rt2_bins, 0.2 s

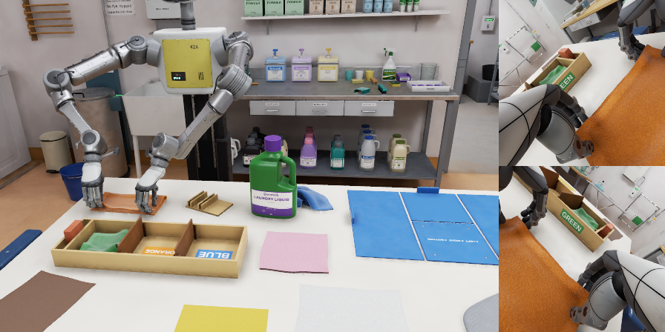R 656 -236 27, 0 0 -100, 98 22 0, 30, tips 15 28 134, 25 74 135, 6 74 135, -11 74 131. L 673 -32 27, 0 0 -100, -93 36 0, 31, tips 15 -27 134, 25 -74 135, 7 -74 135, -11 -74 131. Base. Camera 1935 547 746, -91 -14 -40, -14 99 -4

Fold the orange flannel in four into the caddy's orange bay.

0 128 128 128 128 128 128 181 128 128 128 128 128 128 128 128 128 128 128 128 128 128 128 128 128 128 180 128 128 128 128 128 128 128 128 128 128 128 128 128 128 128
